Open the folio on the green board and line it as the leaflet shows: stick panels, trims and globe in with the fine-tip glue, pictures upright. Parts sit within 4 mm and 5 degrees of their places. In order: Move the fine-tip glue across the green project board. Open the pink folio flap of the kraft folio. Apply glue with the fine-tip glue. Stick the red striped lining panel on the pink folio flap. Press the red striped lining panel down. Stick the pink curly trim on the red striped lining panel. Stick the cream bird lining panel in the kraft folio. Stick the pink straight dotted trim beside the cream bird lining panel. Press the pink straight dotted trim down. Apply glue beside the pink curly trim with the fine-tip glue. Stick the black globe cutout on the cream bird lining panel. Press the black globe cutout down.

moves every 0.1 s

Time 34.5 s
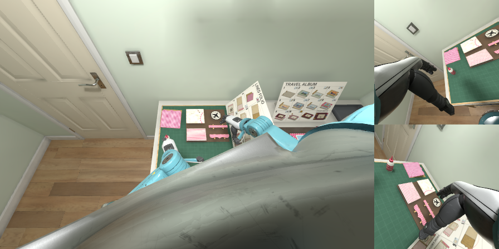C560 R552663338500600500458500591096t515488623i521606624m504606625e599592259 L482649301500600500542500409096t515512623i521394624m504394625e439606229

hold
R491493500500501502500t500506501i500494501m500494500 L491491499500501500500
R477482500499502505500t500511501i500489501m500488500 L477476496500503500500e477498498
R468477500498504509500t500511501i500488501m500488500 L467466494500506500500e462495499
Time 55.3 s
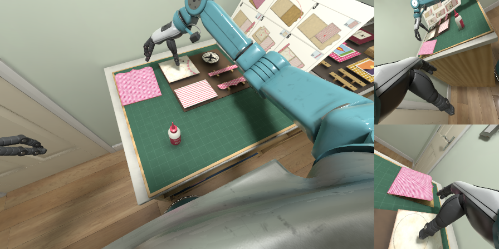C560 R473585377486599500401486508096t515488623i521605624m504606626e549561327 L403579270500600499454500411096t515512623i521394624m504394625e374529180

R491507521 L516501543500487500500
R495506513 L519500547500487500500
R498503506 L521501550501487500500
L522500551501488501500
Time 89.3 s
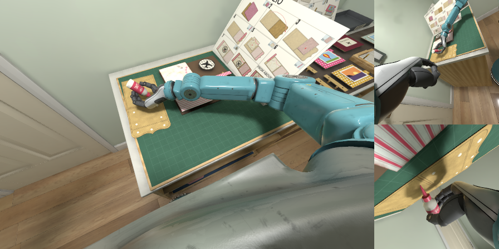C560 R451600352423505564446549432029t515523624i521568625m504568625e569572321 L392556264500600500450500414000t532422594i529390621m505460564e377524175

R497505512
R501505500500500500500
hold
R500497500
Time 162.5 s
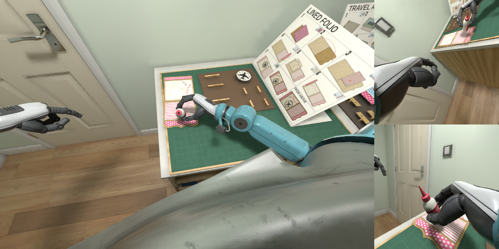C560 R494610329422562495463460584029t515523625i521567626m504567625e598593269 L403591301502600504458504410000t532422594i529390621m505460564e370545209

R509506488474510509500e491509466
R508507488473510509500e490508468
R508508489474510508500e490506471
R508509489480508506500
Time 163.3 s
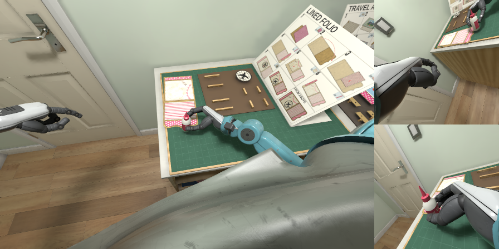C560 R499614322411544485484500599029t515523625i521567626m504567625e594596250 L403591301502600504458504410000t532422594i529390621m505460564e370545209

hold
hold
R499502500
R499504500
R499505500
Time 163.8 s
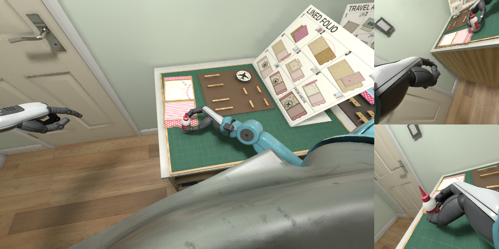C560 R498615321411544485484500599029t515523625i521567626m504567625e594596250 L403591301502600504458504410000t532422594i529390621m505460564e370545209

R499504500i500493498m499498500
R499504501
R500504501t501507499i500495499m500498500
R500503500t501502500i500498500m501499500
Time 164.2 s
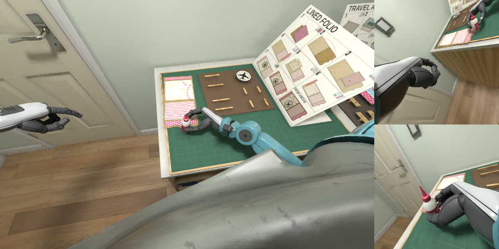C560 R498617322411544485484500599029t515523625i522567626m504568625e593596251 L403591301502600504458504410000t532422594i529390621m505460564e370545209

Rt500499500i500501500m501500499
Rt500499500i500501500m500501499
Rt500498500i500502500m500502500
Rt500498500i500503500m500503500
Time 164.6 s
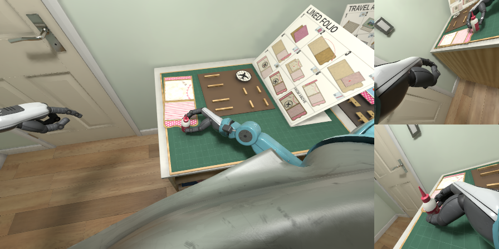C560 R498617322411544485484500599033t515521625i522569626m504569625e593596251 L403591301502600504458504410000t532422594i529390621m505460564e370545209

Rt500495500i500507500m500506501
Rt500494499i499508499m500507500
Rt500496499m500506500
Rt500499500
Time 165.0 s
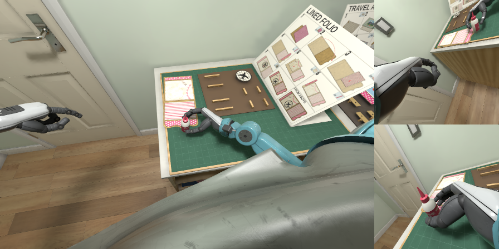C560 R498617322411544485484500599046t515516624i521577625m504576625e593596251 L403591301502600504458504410000t532422594i529390621m505460564e370545209

Ri500501500
hold
hold
R510495502t500495500i500505500m500506500
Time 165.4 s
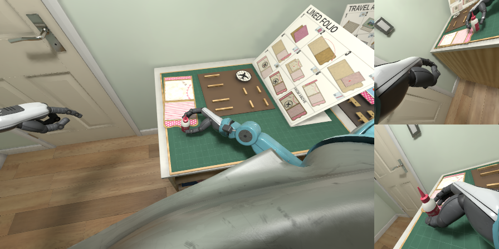C560 R498617322411544485483500599046t515516625i521578625m504577625e593596251 L403591301502600504458504410000t532422594i529390621m505460564e370545209

R520491503t500489500i500511500m500511500
R524489504t500484500i500515500m500516500
R524488506t500482500i500515500m500517500
R526484518502498496500t500485499i500512501m500515500
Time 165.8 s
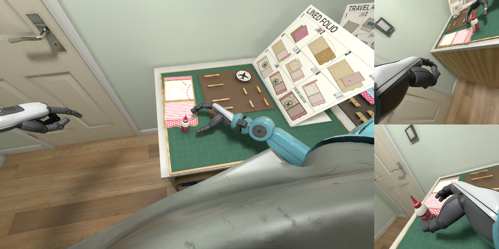C560 R509612324412545485483500599082t515498625i521595625m504596625e603590253 L403591301502600504458504410000t532422594i529390621m505460564e370545209

R530482532504496491500
R532484540506494486500i500505500
R532487541507492483500
R533490541508492483500
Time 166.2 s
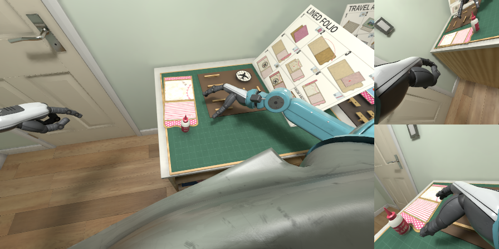C560 R523606341425563482473495596094t515492624i521601626m504602625e614577270 L403591301502600504458504410000t532422594i529390621m505460564e370545209

R533493541508492483500e511471536
R533496541508493483500
R533498542507493484500
R534500541507493484500
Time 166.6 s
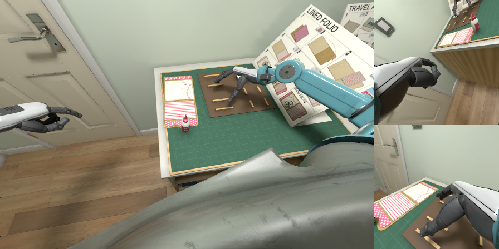C560 R538605358444581483461493592094t515492624i521601626m504602625e617566285 L403591301502600504458504410000t532422594i529390621m505460564e370545209

R533502541507493484500
R533504541508493484500
R533504541508493484500
R533506540508493483500
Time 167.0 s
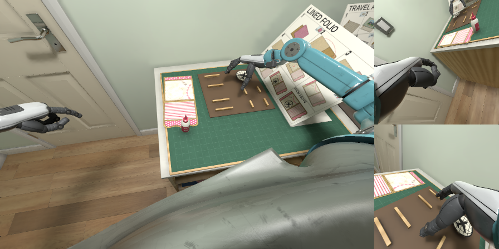C560 R552607376466593487449493586094t515492624i521601626m504602625e613563295 L403591301502600504458504410000t532422594i529390621m505460564e370545209

R532508540508493482500
R531509539508492482500
R530510538509492481500
R528511534508494484500
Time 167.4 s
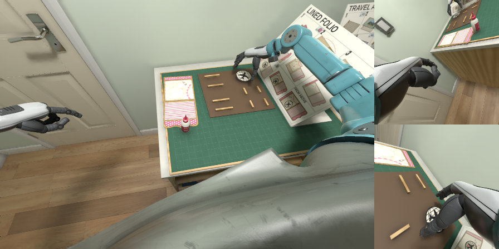C560 R567612392492600496439498579094t515492624i521601626m504602625e604564306 L403591301502600504458504410000t532422594i529390621m505460564e370545209

R523511528506496488500
R513508517503497493500
hold
hold
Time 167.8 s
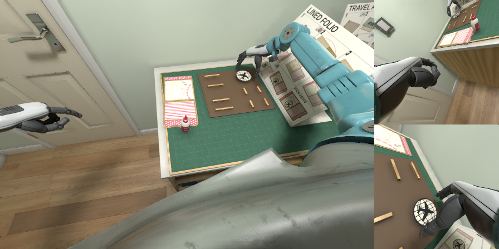C560 R572614399500600499436501577094t515492624i521601626m504602625e598564312 L403591301502600504458504410000t532422594i529390621m505460564e370545209

R500500500
hold
hold
R498509499
R497516498
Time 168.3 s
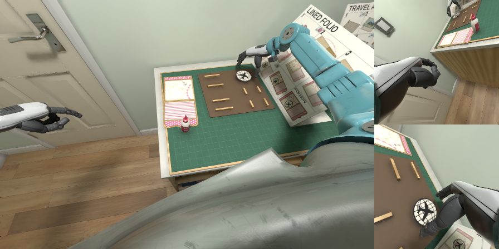C560 R571616399500600500436500577094t515492624i521601626m504602625e598565312 L403591301502600504458504410000t532422594i529390621m505460564e370545209

R497516499
R499511500
R500509500
R500508500
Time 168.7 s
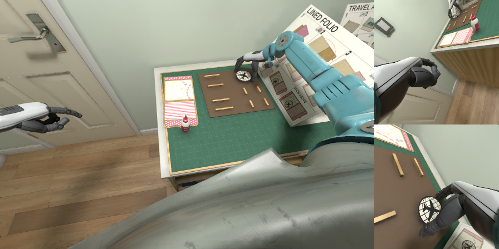C560 R571621398500600500436500577094t515492624i521601626m504602625e596567311 L403591301502600504458504410000t532422594i529390621m505460564e370545209

hold
hold
hold
Rt500507501i500499500m500495500
hold
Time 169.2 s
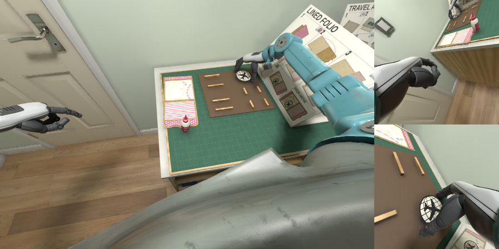C560 R571622398500600500436500577092t515493624i521600626m504601625e596568311 L403591301502600504458504410000t532422594i529390621m505460564e370545209

Rt500506500m500495500
Rt500504500m500495500
Rt500503500m500495500
Rt500504500i500505498m500495500
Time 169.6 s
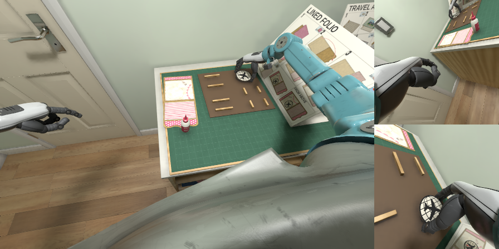C560 R571622398500600500436500577080t515500625i521596627m504594625e596568311 L403591301502600504458504410000t532422594i529390621m505460564e370545209

Rt500504500i500508498m500495500
Rt500501500m500499500
hold
hold
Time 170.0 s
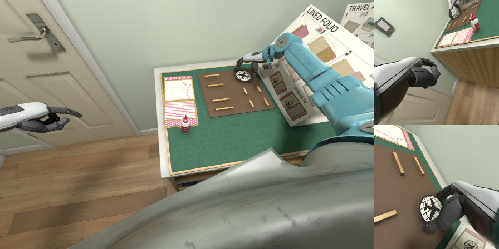C560 R571622398500600500436500577082t515501624i521603625m504593625e596568311 L403591301502600504458504410000t532422594i529390621m505460564e370545209

R500497500
R500492500i500499500
R500486500
R500484500
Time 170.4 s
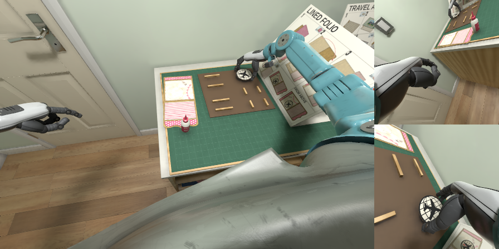C560 R571619398500600500436500577082t515501624i521602625m504593625e597566311 L403591301502600504458504410000t532422594i529390621m505460564e370545209

R500489500t500502500m500499500
hold
hold
hold
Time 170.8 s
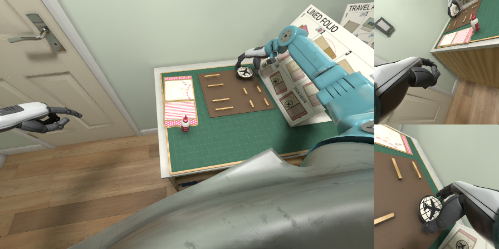C560 R571616398500600500436500577081t515501624i521602625m504593625e598565311 L403591301502600504458504410000t532422594i529390621m505460564e370545209

R482497495m500498500
R464494490500501501500
R455494487
R452496486499502501500
